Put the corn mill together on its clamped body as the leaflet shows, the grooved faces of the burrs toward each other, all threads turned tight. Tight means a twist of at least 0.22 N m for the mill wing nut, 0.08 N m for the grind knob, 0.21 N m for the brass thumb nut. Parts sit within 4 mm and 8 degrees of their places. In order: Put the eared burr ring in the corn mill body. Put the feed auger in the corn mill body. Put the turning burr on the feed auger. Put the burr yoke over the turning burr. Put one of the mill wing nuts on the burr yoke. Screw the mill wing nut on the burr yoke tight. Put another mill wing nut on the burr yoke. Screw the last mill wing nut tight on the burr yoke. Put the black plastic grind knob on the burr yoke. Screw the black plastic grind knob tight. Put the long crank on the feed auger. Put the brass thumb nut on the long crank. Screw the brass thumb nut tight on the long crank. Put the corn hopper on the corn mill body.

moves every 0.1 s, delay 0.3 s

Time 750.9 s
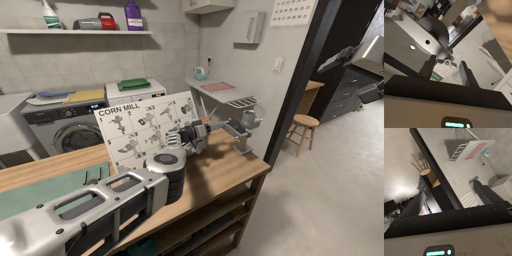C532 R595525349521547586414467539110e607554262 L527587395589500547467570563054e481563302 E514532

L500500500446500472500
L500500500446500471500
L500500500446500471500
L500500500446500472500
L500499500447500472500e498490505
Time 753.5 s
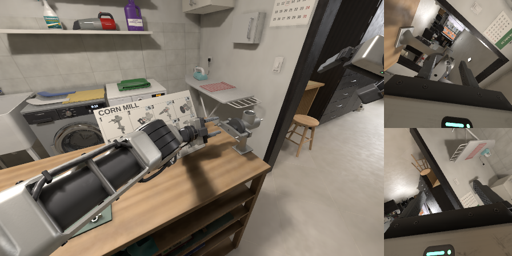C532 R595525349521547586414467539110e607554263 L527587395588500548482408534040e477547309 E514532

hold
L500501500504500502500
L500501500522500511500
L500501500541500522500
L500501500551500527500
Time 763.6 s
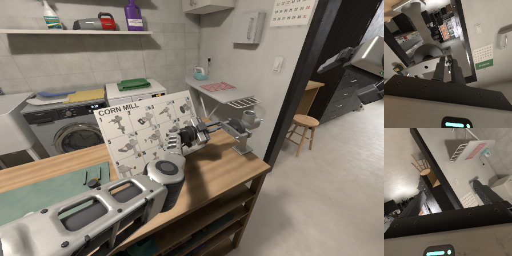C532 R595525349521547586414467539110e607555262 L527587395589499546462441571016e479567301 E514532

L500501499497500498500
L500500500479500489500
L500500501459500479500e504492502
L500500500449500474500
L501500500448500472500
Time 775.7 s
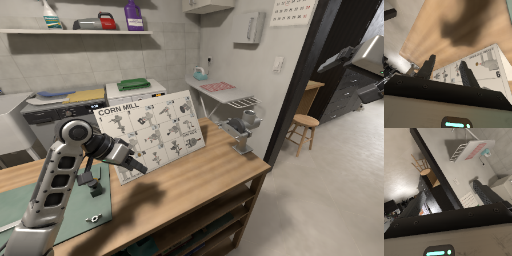C532 R595525349521547586414467539110e607554262 L448596332538590522411530534056e407596271 E514532

L462503467484470513500e456462482
L464503469487470513500e464463482
L471508475490475512500e471468482
L479515482493482509500e480474484
L488520490496490505500e486482486
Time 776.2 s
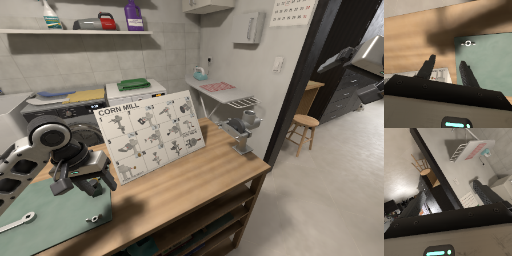C532 R595525349521547586414467539110e607554262 L427597315509599506403510476056e383578262 E514532

L494520495e491488489
L498513498e495494493
hold
hold
hold
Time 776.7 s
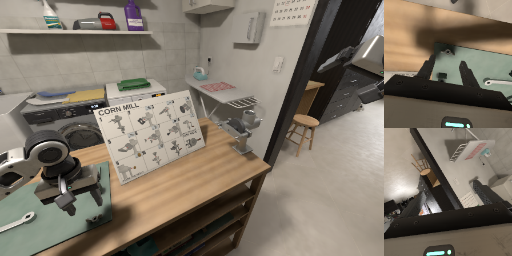C532 R595525349521547586414467539110e607554262 L421606309499600500409499459055e376569256 E514532

hold
L501509501e497496498
L501518501e496492498
L500522500e497495496
L500522500e500502495
L500521500500499499500e502505496
L500518500
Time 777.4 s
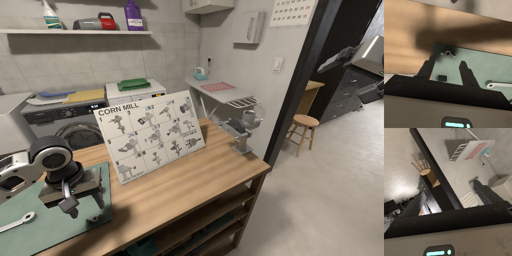C532 R595525349521547586414467539110e607554262 L421611309499600500409499459055e375567255 E514532

L500511500
hold
hold
hold
hold
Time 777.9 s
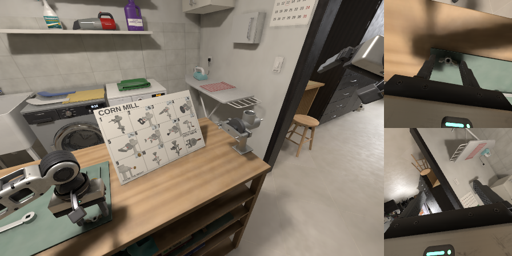C532 R595525349521547586414467539110e607554262 L421619309500600500409500458055e376569254 E514532

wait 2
L501499500
hold
L500500500
hold
L500500500500500500460
L500500500500500500460
L500500500500500500460
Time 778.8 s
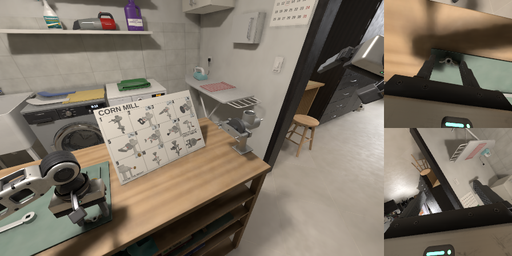C532 R595525349521547586414467539110e607554262 L421619309500600500409500458055e376569254 E514532

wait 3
L500491500
L501480500
L504468502e494482512
L510462505501500499500e493474519
L527468514505495490500e498486517
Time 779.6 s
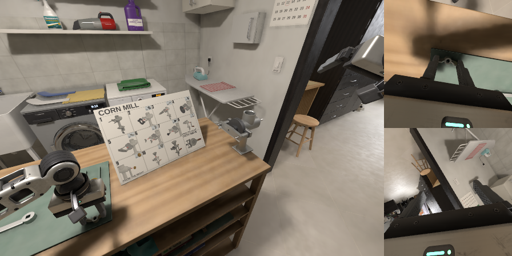C532 R595525349521547586414467539110e607554262 L421617309500600500409500458041e375568254 E514532

L545479522509490481500e506508513
L556488528510487475500e514524513
L561492531509486474500e520534514
L563493532508485473500
L563492532506485472500
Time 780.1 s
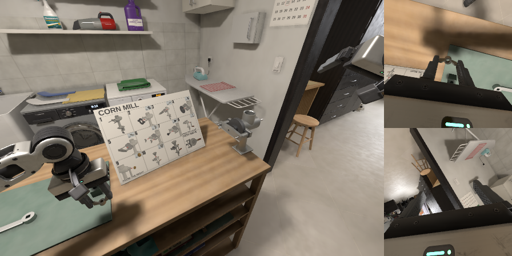C532 R595525349521547586414467539110e607554263 L435602316517598509415519451041e376565263 E514532

L562492531504485471500
L561491531503484470500
L561490531501484469500
L561490530498485468500
L559490530495486468500
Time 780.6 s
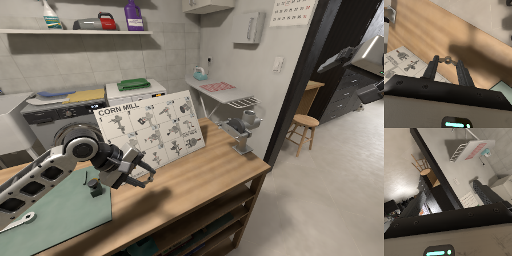C532 R595525349521547586414467539110e607554262 L467598333556578529451559436041e393586269 E514532

L557490529493487467500
L556490527491488467500
L553490526489490467500
L551491525487492467500
L549492525487494468500
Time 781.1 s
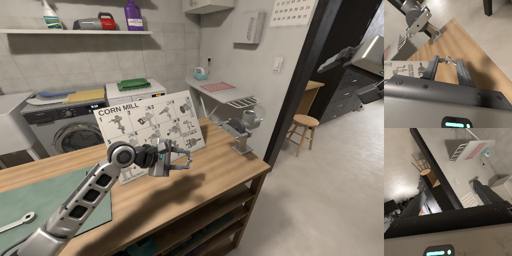C532 R595525349521547586414467539110e607554262 L498592348582539542507566425041e421603271 E514532

L546494523489497475500
L542496521493498483500
L533498516496499491500
L524500511
L513501506
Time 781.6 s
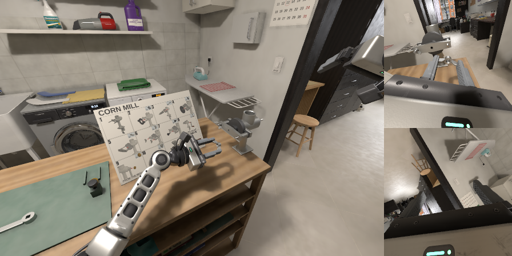C532 R595525349521547586414467539110e607554262 L524587361589503546542535416041e447605274 E514532

hold
L501501500
hold
hold
hold
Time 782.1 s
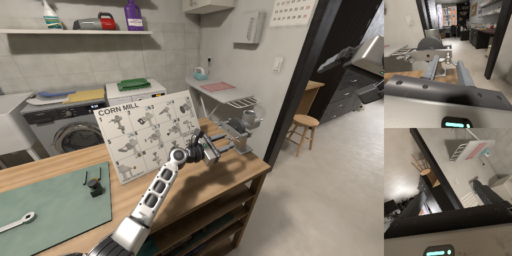C532 R595525349521547586414467539110e607554262 L532587365588500547545531416041e452603277 E514532

L501500500
L503500502
L505500503
L506501503
L505501502
L505500503
L505500503
L505500503
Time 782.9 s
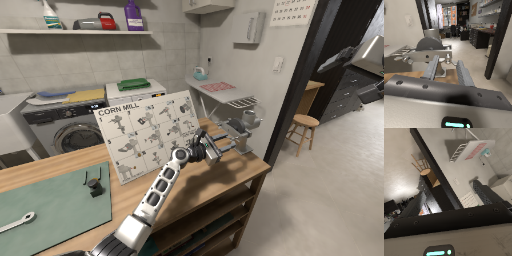C532 R595525349521547586414467539110e607554262 L534587367588500547544531416041e454602278 E514532

L505500502
L505500502
L506500503
L505500503
L504500502
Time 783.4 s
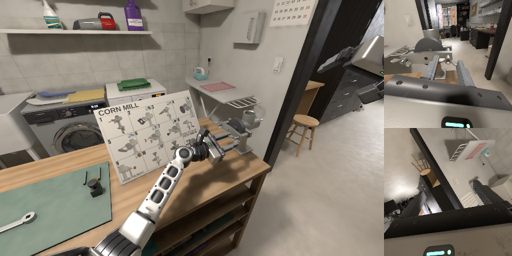C532 R595525349521547586414467539110e607554262 L537587368588500547545531416041e456601279 E514532

L500500500
hold
hold
hold
hold
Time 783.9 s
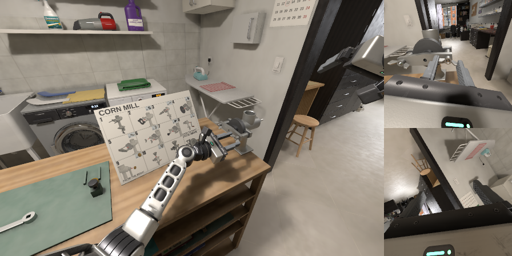C532 R595525349521547586414467539110e607554262 L538587369588500547544531416041e457600280 E514532

hold
L500500500521500511500
L500500500543500523500
L500500500552500528500
L500500500552500528500
L500500500553500528500
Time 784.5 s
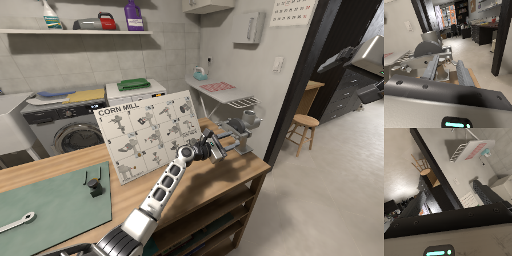C532 R595525349521547586414467539110e607554262 L538587369588500547537561430041e455600281 E514532

L500501500553500528500
L500501500553500527500
L500501500553500527500
L500501500553499528500
L500501500552499528500
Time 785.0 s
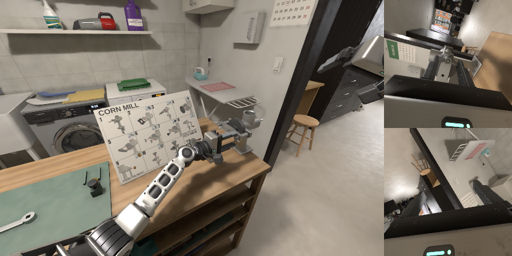C532 R595525349521547586414467539110e607554262 L538587369588500547492599515041e449599285 E514532

L500501500552500528500
L500501500549500526500
L500501500532500517500
L500501500512500507513
hold
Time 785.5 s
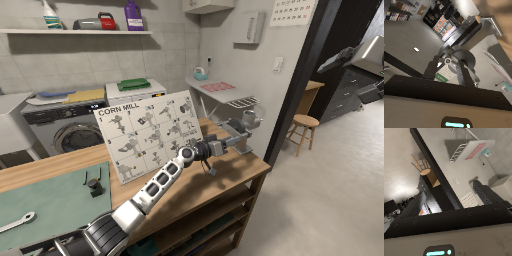C532 R595525349521547586414467539110e607554262 L538587369588499547456533584041e446598286 E514532

hold
hold
hold
hold
hold
hold
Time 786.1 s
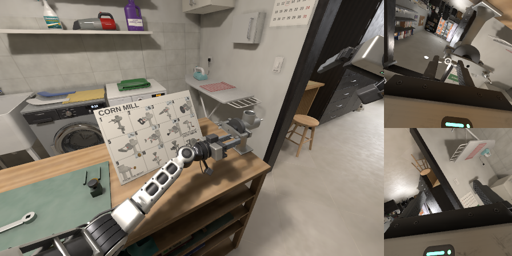C532 R595525349521547586414467539110e607554262 L538587369588499547455521587043e446598287 E514532

L500501500
L502511497
L505520493
L508517484
L509508479
L506499484
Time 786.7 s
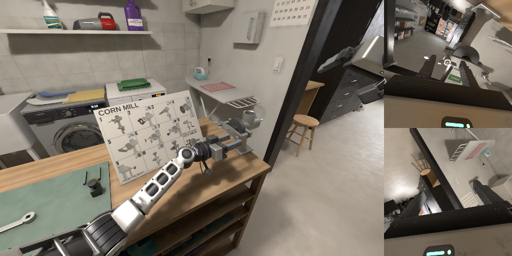C532 R595525349521547586414467539110e607554262 L539590368588499547455521587054e447599284 E514532

L501492496
L496487507
L493484513
L493483512
L496482507
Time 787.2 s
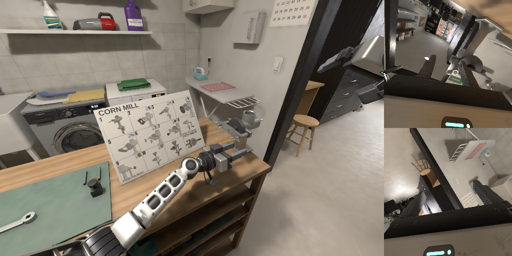C532 R595525349521547586414467539110e607554262 L542591362588499547454521586054e446600282 E514532

L500478500
L504480493
L508488485
L510495481
L510506482
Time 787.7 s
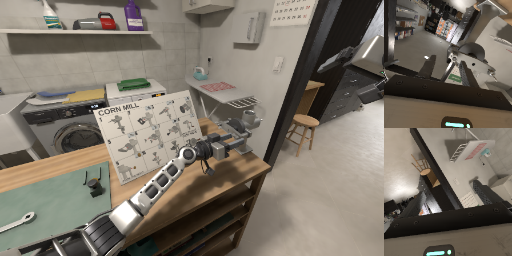C532 R595525349521547586414467539110e607554262 L540582365588499547454521586054e445598286 E514532

L508514486
L505521492
L503522496
L499522503499501501500
L494517512
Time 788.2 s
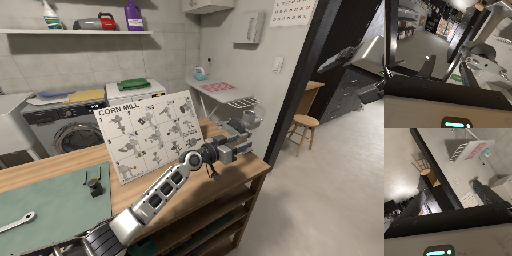C532 R595525349521547586414467539110e607554262 L544583358588499547454521586054e446601282 E514532

L490508518
L489501519
L491492517
L494486512
L497488506
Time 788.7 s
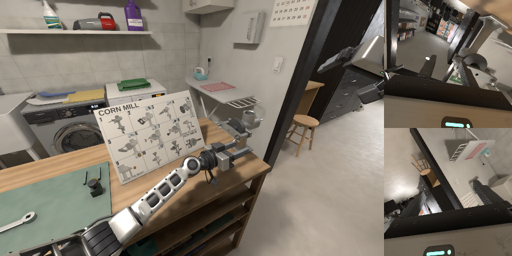C532 R595525349521547586414467539110e607554263 L542590362589499546455521587053e444599285 E514532

hold
hold
hold
L500490500
L501482499
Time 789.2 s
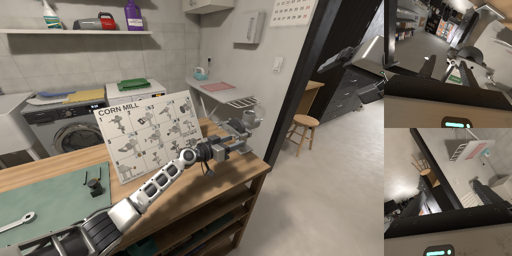C532 R595525349521547586414467539110e607554262 L540586366589500546455521587054e443597288 E514532

L504481493
L508490485
L510497481
L510504481
L508513485
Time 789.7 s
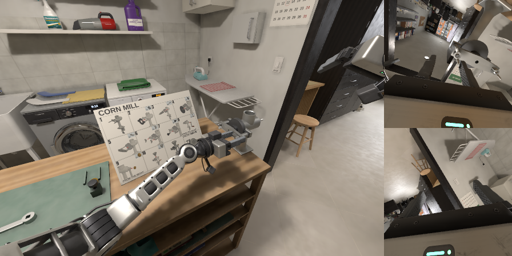C532 R595525349521547586414467539110e607554262 L541581364588500547454521587054e443597288 E514532

L505519491
L502523498e491498503
L499524502
L494518511
L491510518
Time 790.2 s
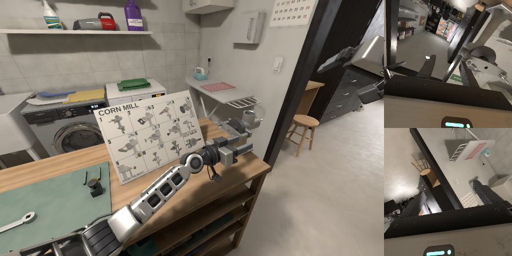C532 R595525349521547586414467539110e607554262 L544585358588499547454521587054e443599285 E514532

L490500519
L491491517
L493484513
L496481508
L499477501
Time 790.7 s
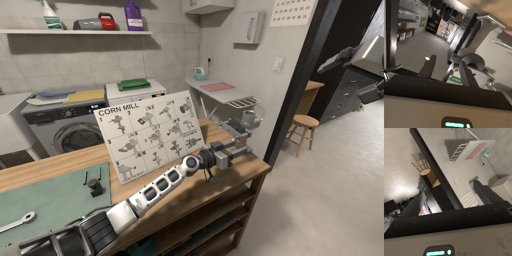C532 R595525349521547586414467539110e607554262 L541590363589499546455521587053e440596289 E514532

L503479493
L508487486
L510495482
L510505482
L508515485
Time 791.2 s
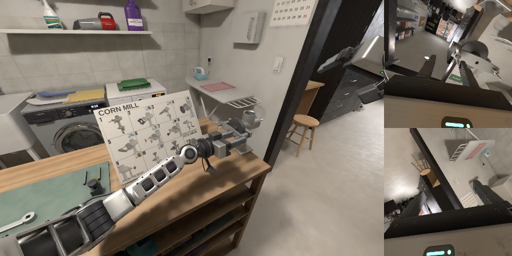C532 R595525349521547586414467539110e607554262 L541580364589500547455521587054e439593292 E514532

L506520490
L504522494
L501520501e488491511
L497515507e486485518
L492510514e491488513
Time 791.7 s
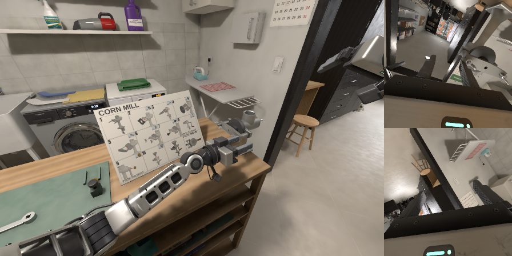C532 R595525349521547586414467539110e607555262 L545585358588499547454521587054e439596288 E514532

L490506518e501498502
L490499518e505502499
L491491515e500496504
L494482510e493488512
L497478505e490484515
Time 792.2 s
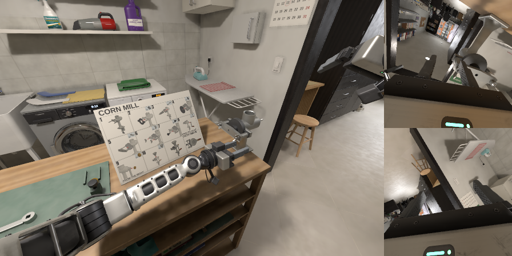C532 R595525349521547586414467539110e607555263 L542590363589499546455521587053e437593293 E514532

L500477500e493490510
L506482490e502502498
L509491485
L510500483
L507506483
